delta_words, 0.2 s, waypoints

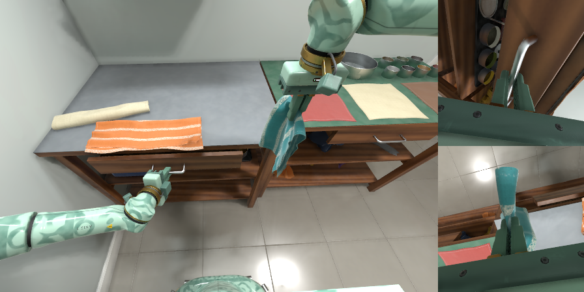R 183 284 318, 0 100 -1, -100 0 -5, 3. L -194 576 325, 14 45 88, -3 -89 46, 10. Base. Head -3 52. Camera 1273, 0 79 61, 100 0 0

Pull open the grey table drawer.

R near 1 tipaway 0 close 3 L right 2 down 1 near 46 tipleft 1 close 9 B499500500 E500500
